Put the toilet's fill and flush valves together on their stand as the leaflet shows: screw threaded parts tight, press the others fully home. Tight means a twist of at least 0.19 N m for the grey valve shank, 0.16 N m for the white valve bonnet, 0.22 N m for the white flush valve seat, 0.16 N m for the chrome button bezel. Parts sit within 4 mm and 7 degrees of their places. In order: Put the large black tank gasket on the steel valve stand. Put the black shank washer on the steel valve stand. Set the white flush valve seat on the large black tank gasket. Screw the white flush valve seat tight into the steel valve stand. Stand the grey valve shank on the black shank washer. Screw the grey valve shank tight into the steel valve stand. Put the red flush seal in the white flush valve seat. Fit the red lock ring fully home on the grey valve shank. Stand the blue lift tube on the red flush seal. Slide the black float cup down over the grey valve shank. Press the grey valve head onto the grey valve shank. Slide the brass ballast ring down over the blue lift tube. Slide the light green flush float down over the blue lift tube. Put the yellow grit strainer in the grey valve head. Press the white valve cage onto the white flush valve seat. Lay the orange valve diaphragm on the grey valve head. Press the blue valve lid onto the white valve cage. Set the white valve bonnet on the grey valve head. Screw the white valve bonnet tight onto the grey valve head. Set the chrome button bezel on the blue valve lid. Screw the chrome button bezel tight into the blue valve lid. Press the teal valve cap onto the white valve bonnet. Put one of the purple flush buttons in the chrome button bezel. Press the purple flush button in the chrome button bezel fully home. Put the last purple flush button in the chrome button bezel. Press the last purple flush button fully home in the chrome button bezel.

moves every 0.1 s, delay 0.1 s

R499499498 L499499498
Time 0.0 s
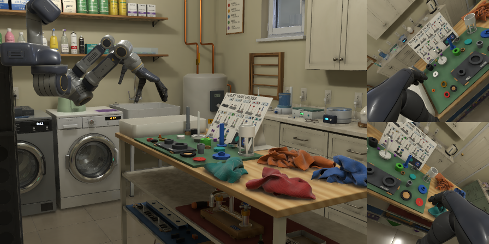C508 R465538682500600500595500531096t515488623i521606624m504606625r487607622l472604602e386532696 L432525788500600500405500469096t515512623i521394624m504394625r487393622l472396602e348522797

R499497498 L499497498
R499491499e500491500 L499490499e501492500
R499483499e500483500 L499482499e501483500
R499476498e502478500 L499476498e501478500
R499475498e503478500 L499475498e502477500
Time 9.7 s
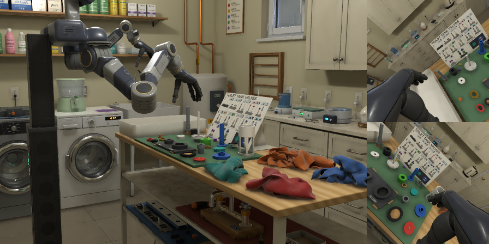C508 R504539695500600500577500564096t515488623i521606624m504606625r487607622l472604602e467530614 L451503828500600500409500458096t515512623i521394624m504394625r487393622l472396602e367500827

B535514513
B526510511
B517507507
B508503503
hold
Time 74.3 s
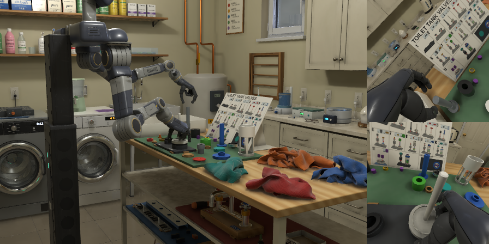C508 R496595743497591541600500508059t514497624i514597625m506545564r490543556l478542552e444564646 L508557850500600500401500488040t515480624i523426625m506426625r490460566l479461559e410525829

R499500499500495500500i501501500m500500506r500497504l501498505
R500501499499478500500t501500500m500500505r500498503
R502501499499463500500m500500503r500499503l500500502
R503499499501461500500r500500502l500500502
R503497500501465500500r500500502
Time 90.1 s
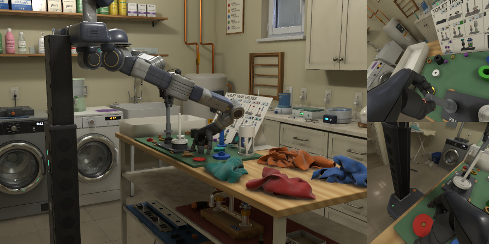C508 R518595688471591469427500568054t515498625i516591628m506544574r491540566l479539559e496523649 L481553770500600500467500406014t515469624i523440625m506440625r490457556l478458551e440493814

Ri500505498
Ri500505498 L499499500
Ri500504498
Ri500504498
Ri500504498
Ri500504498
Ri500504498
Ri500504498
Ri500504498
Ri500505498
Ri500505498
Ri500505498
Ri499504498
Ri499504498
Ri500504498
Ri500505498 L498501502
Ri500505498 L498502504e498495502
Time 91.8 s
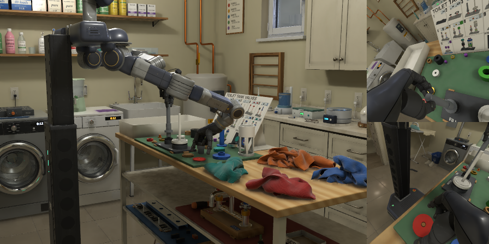C508 R518595688471591469427500568054t515498625i515591628m506544574r491540566l479539559e496523649 L481554770500600500467500405014t515469624i523440625m506440625r490457556l478458551e440493814

Ri500505498 L498503505e498493502
Ri500504498 L498503503e500495499
Ri500504498 L498505501e501497498
Ri500504498 L499505500e501496498
Ri500504498 Le501495498
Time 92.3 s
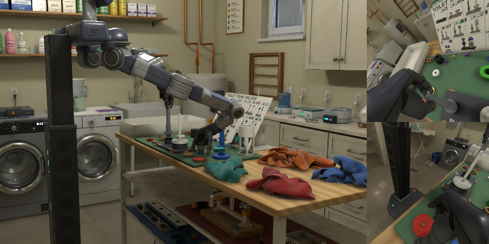C508 R518595688471591469427500568054t515498625i515591628m506544574r491540566l479539559e496523649 L481556772500600500467500405014t515469624i523440625m506440625r490457556l478458551e440491814

Ri500504498 L500500501e500492499
Ri500505498 L499500501t501490497m500507497e501490497
Ri500505498 L498502501e501493497
Ri500505498 L499502500
Ri500504498 L499504499501500500500
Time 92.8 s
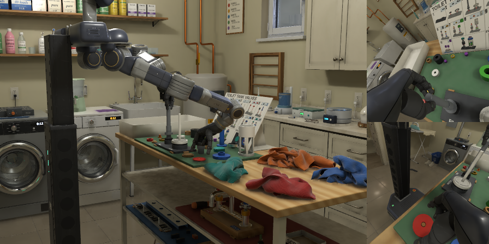C508 R518595688471591469427500568054t515498625i515591628m506544574r491540566l479539559e496523649 L482557772500600500467500405014t515469624i523440625m506440625r490457556l478458551e440487813

Ri500504498 L499505498
Ri500504498 L499505498501500500500
Ri500504498 L499505498501500500500
Ri500504498 L498505499501500500500
Ri500504498 L498503499501500500500
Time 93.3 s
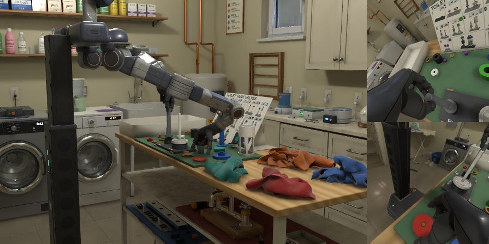C508 R518595688471591469427500568054t515498625i515591628m506544574r491540566l479539559e496523649 L482560771499600502467501405014t515469624i523440625m506440625r490457556l478458551e442488812

Ri500504498
Ri500505498 Lt500488497i499505498
Ri500505498 Lt500487496i499506498m500507497
Ri500505498 Lt501486496m500508497
Ri500504498
Ri500504498
Ri500504498 Lt500486496
Ri500504498
Ri500504498
Ri500504498
Ri500504498
Ri500505498
Ri500505498
Ri500505498
Ri500504498
Ri500504498
Ri500504498 Le499513503
Ri500504498 Le498524505
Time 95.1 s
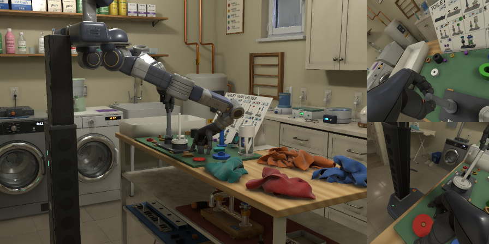C508 R518595688471591469427500568054t515498625i515591628m506544574r491540566l479539559e496523649 L482560771500600503467503405013t515468624i523441625m507440625r490457556l478458551e442489811

Ri500504498
Ri500504498 Le499509501
Ri500504498
Ri500505498
Ri500505498
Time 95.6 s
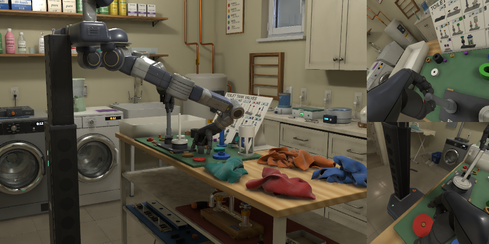C508 R518595688471591469427500568054t515498625i515591628m506544574r491540566l479539559e496523649 L482560771499600503468502405013t515468624i523440625m507440625r490457556l478458551e442495812

Ri500505498
Ri500504498
Ri500504498
Ri500504498
Ri500504498
Ri500504498
Ri500504498
Ri500504498 Le499506501
Ri500504498 Le498516501
Ri500505498 Le497520502
Ri500505498 L499501500500507500500e494515506
Ri500505498 L499501500500523500500
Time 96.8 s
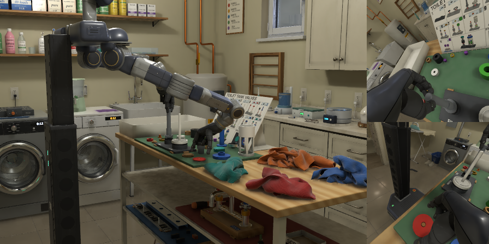C508 R518595688471591469427500568054t515498625i515591628m506544574r491540566l479539559e496523649 L482560771499600503467502405013t515468624i523440625m507440625r490457556l478458551e441500813

Ri500504498 L499501500500537500500e479488524
Ri500504498 L498501500500543500500
Ri500504498 L498501500500545500500e465485531
Ri500504498 L498501499499545500500e461483529
Ri500504498 L498501499499544500500
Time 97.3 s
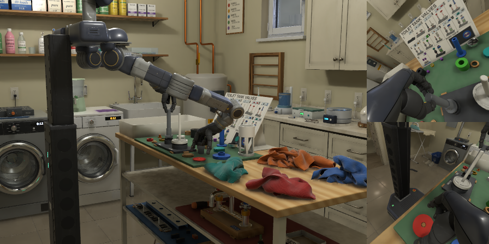C508 R518595688471591469427500568054t515498625i515591628m506544574r491540566l479539559e496523649 L482560771501600503418502443013t516468624i523441625m507440625r490457556l478458551e429496825

Ri500504498 L497501499500544500500e457485525
Ri500504498 L497502499500544500500
Ri500505498 L497502499499542500500e470478511
Ri500505498 L496502499499538500500
Ri500505498 L496502500499533500500
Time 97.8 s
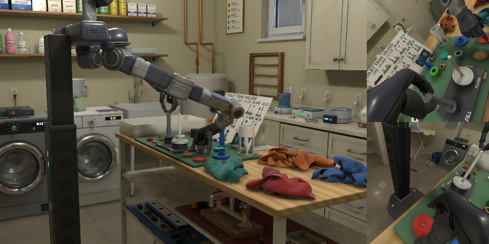C508 R518595689471591469427500568054t515498625i515591628m506544574r491540566l479539559e496523649 L482560771502600502402501519013t516468624i523441625m506440625r490457556l478458551e410486835

Ri500504498 L497501500499528500500
Ri500504498 L497501500499525500500
Ri500504498 L497502500500526500500e495521506
Ri500504498 L497502500500529500500t498487496m499508496
Ri500504498 L497501500499531500500e502542503
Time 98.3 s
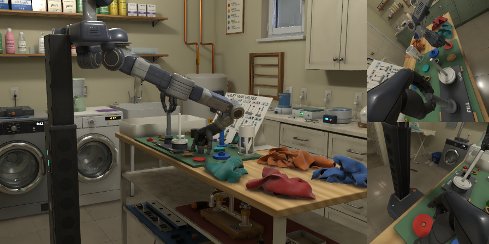C508 R518595688471591469427500568054t515498625i515591628m506544574r491540566l479539559e496523649 L482560771503600500425502566013t516468624i523440625m506440625r490457556l478458551e406482836

Ri500504498 L497501501499536500500
Ri500504498 L497501501500541500500e519533493
Ri500505498 L498501500500544501500
Ri500505498 L498501501500544501500t498488497e535514483
Ri500505498 L498501501500544500500e538505480
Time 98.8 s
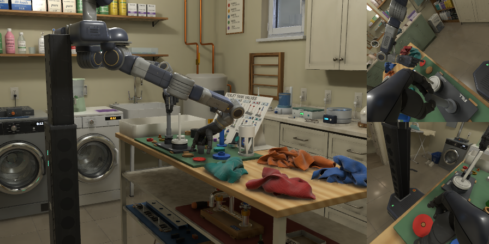C508 R518595688471591469427500568054t515498625i515591628m506544574r491540566l479539559e496522649 L481561771502600498485502599013t516468624i523440625m505440625r490457556l478458551e413500834

Ri500504498 L498501501500544500500t498487496
Ri500504498 L498501501500544500500e539500473
Ri500504498 L498501501500544500500
Ri500504498 L498501501501544500500e535495469
Ri500504498 L499501501501543501500
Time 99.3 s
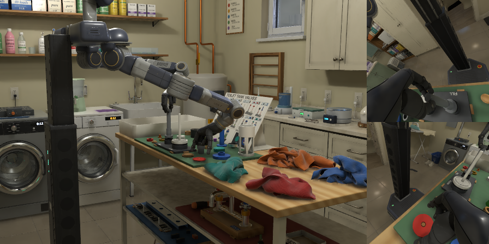C508 R518595688471591469427500568054t515498625i515591628m506544574r491540566l479539559e496523649 L481561771500600496561503579013t515468624i523441625m505440625r490457556l478458551e432501822

Ri500504498 L499501500501530501500
Ri500504498 L498501500501513500500
R498499501i500505498
Ri500505498
Ri500505498
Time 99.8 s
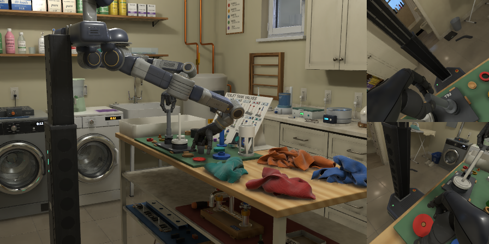C508 R518595688471591469427500568054t515498625i515591628m506544574r491540566l479539559e496523649 L481561771499600498589502546013t515468624i523441625m505440624r490457556l478458551e440500813

Ri500504498 L498500501500500500500
Ri500504498
Ri500504498
Ri500504498
Ri500504498
Ri500504498
Ri500504498
Ri500505498 Le501511498
Ri500505498 L498501500t498489497i500505499m500506498e500516498
Ri500505498 L498500500501499499500t499496499i500502499m500502499e500508499
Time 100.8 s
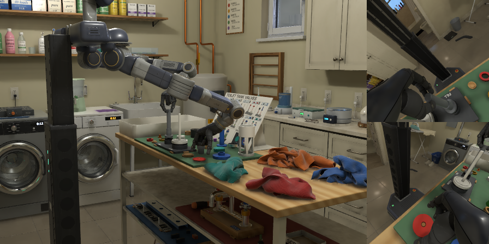C508 R518595688471591469427500568054t515498625i516591628m506544574r491540566l479539559e496523649 L481561771498600498589503545013t515468624i523441625m505440624r490457556l478458551e440501813

Ri500504498 L499499499503496498500t500501500i500499500m500499500e501497500
Ri500504498 L499500499502479499500t500502500i499498500m500498500
Ri500504498 L498500500501460499500t500503500i499497500m500497500e476505525
Ri500504498 L498500500500450499500t500504500i500496500m500496500
Ri500504498 L498499501500448500500i500494500m500496500r500502503l500501501
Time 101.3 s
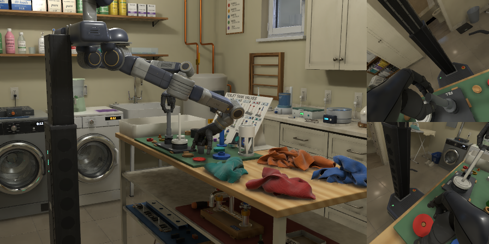C508 R518595688471591469427500568054t515498625i516591628m506544574r491540566l479539559e496523649 L482561771500600501571500570018t515471625i523438625m505438625r490457556l478458551e435504819

Ri500504498 L499498501499448500500m501497500r500502506l501502505
Ri500504498 L499499500499448499500r500502506l500502504e456509525
Ri500505498 L498499500500448499500m501499501r500500503l501502506
Ri500505498 L498499500500449499500i501500500r500500502e462492518
Ri500505498 L499499499499454499500m500499500r500500502l501501504
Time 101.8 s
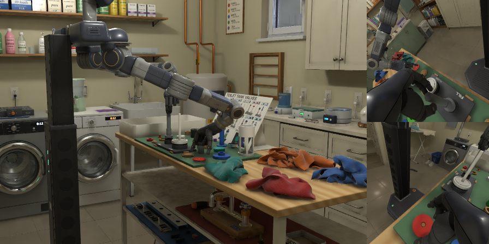C508 R518595689471591469427500568054t515498625i516591628m506544574r491540566l479539559e496523649 L482561771499600501482499598026t515474625i523433625m506434625r490460562l478460555e413509833

Ri500504498 L499499499499460499500t500499500r500500502e481481509
Ri500504498 L499500500500463500500r500500502
Ri500504498 L498500500500464500500r500500502e495484503
Ri500504498 L498500499500465500500
Ri500504498 L498499499500464500500
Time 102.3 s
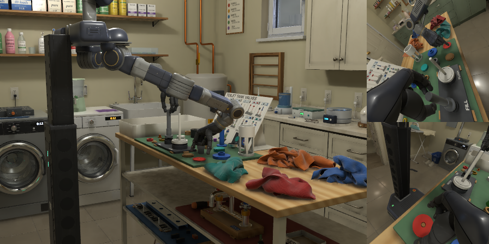C508 R518595689471591469427500568054t515498625i516591628m506544574r491540566l479539559e496523649 L481561771500600500419499558026t515473625i524433626m506433625r490460565l479461559e403499838

Ri500504498 L499499500500462500500
Ri500504498 L500499500500459499500
Ri500505498 L500499500500455499500
Ri500505498 L500500499500451500500e543518478
Ri500505498 L500500499501449500500
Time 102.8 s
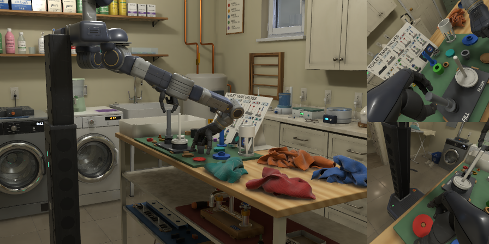C508 R518595689471591469427500568054t515498625i516591628m506544574r491540566l479539559e496523649 L481561771500600499401500488026t515473625i524433626m506433625r490460566l479461559e411504835

Ri500504498 L500499500501448500500e549515465
Ri500504498 L498500500501447501500e547501464
Ri500504498 L497501500501447501500e545480464
Ri500504498 L498499500501461501500e531477474
Ri500504498 L498498500501482501500
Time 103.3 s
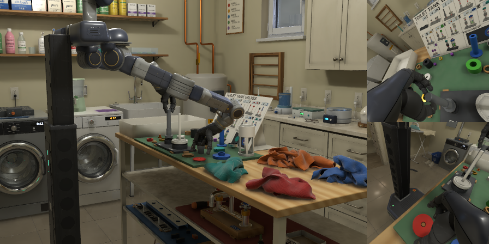C508 R518595688471591469427500568054t515498625i516591628m506544574r491540566l479539559e496523649 L482561771501600499453500412026t515473625i524433626m506433625r490460566l479461559e436506817

Ri500504498
Ri500504498
Ri500505498
Ri500505498
Ri500505498
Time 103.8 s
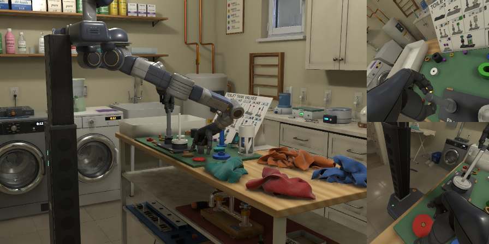C508 R518595689471591469427500568054t515498625i516591628m506544574r491540566l479539559e496523649 L481561771500600500467500405026t515473625i524433626m506433625r490460566l479461559e439503814

Ri500504498 L499500500
Ri500504498
Ri500504498
Ri500504498 Lt500498500i500502500m500501500
Ri500504498 Lt500495500i500506500m500504500e500496501
Ri500504498 Lt500495500e501490501
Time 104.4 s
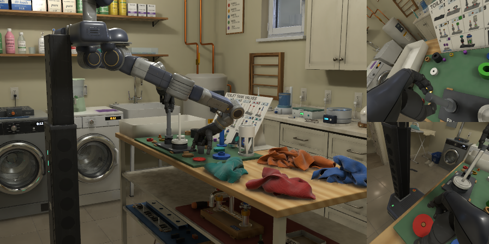C508 R518595688471591469427500568054t515498625i516591628m506544574r491540566l479539559e496523649 L482561771500600500467500406025t515473625i524433626m506433625r490460566l479461559e439503814

Ri500504498 Lt500495500i500506500m500504500
Ri500505498 L499499500500501500500t500500499i500506500m500504500e500490502
Ri500505498 Li499501500m500504501e501489500
Ri500505498 L498499501500502500500m500505500e500488501
Ri499504498 L498500500499516500500t500498500i499504499m500500499e493481508
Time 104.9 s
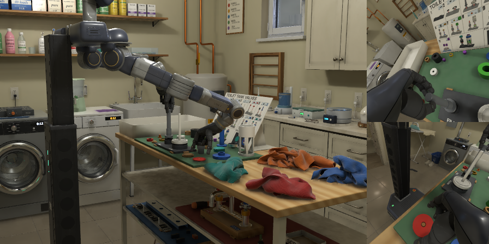C508 R518595688471591469427500568054t515498625i516591628m506544574r491540566l479539559e496523649 L482561771500600500466500406017t515471624i524440626m506439625r490460566l479461559e440498814

Ri499504498 L499500500500536500500t500493499i499507498m500502498r500500499l500499499
Ri500504498 L498500500500549500500t501489498i499509498m500503498r500500497l501500497
Ri500505498 L497499501499552500500i499507498m500504498
Ri500505498 L498499501499552500500t499489497i499507498m500505498r500500497l501500497e454487532
Ri500505498 L498500500500552499500t498488496i499509497m500506498r500500497l501500497
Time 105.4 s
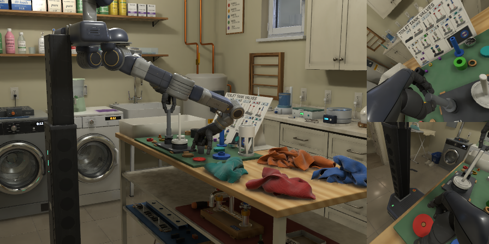C508 R518595688471591469427500568054t515498625i515591628m506544574r491540566l479539559e496523649 L482561771499600500416499445014t517469624i524441626m506439625r490460563l479461557e428490826

Ri500504498 L498499500500548499500t498487496e458484521
Ri500504498 L497499501499542500500i498509497r500500497l500500498
Ri500504498 L498500500499538500500r500499497l500500498e481477504
Ri500504498 L498500500499533500500m499507497
Ri500504498 L498499501499528500500
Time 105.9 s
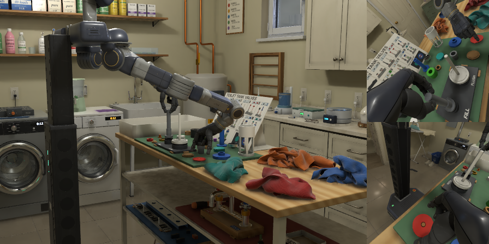C508 R518595689471591469427500568054t515498625i515591628m506544574r491540566l479539559e496523649 L481561771499600501404499527013t516468624i524441626m507439625r490460559l479461554e410480834

Ri500505498 L499499501500525500500t499488496r500499498l500499499
Ri500505498 L499500501500525499500e495519506
Ri500505498 L499499501499528500500
Ri500504498 L499499501499532500500r499499499l500499499
Ri500504498 L499499501499535500500e507541500
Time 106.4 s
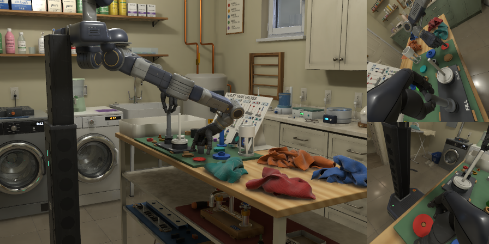C508 R518595688471591469427500568054t515498625i515591628m506544574r491540566l479539559e496523649 L481561771500600501429499571013t516468624i524441626m506440625r490458557l479460552e407484836

Ri500504498 L499499501500541500500
Ri500504498 L499499500501548500500e532525486
Ri500504498 L499499500500552500500
Ri500504498 L499499500500553501500e545508474
Ri500504498 L499499500501553501500t498488496r500499499l500499500
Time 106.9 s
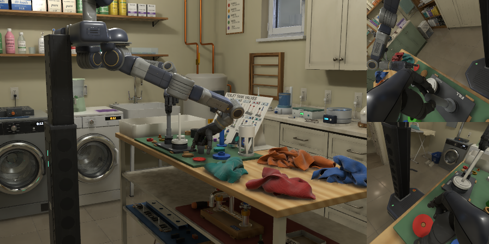C508 R518595689471591469427500568054t515498625i515591628m506544574r491540566l479539559e496523649 L481561771501600500502500600013t516468624i524441626m506440625r490458556l478459551e418501832

Ri500505498 L499499500501553500500e545496466
Ri500505498 L499499500501552500500
Ri500505498 L499499500501551500500e535492465
Ri500504498 L499499500501535501500
Ri500504498 L499498499501515501500
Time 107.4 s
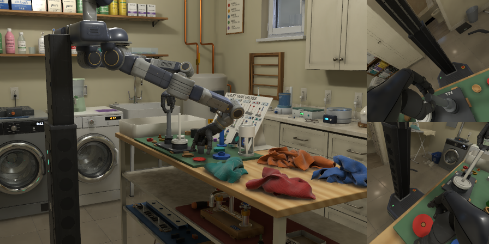C508 R518595689471591469427500568054t515498625i515591628m506544574r491540566l479539559e496523649 L481561771501600499583500555013t516469624i524442626m506440625r490457556l478458551e438499816

Ri500504498
Ri500504498
Ri500504498
Ri500504498 Lt497487496i499507497m500505498
Ri500504498
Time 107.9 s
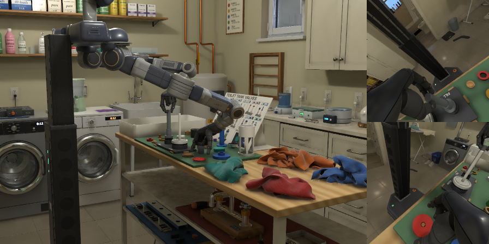C508 R518595689471591469427500568054t515498625i515591628m506544574r491540566l479539559e496523649 L481561771500600500590501544013t516469624i524442626m506440625r490457556l478458551e441499813

Ri500505498
Ri500505498
Ri500505498
Ri500504498
Ri500504498 Le500505499
